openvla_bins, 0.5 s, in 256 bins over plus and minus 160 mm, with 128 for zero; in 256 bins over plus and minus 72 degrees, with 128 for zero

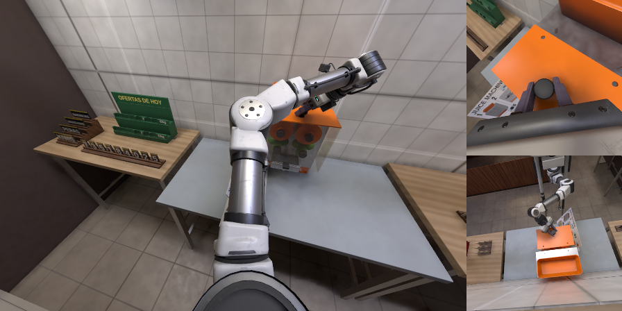R 271 -174 615, -38 26 89, 80 -38 45, 35. Base. Camera 718, 0 -76 -65

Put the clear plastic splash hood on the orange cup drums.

135 109 150 128 129 129 54 128 128 128
